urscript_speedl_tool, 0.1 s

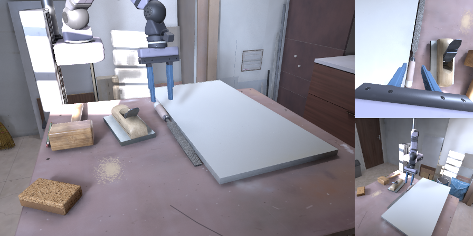R -56 319 842, 5 98 -17, -94 -1 -35, 51. Camera 402, 0 43 90, 100 1 0

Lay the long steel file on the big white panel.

speedl(in_tool([-0.009, -0.003, 0.011, -0.02, 0.06, 0.08]), a=5)
rq_move(154)
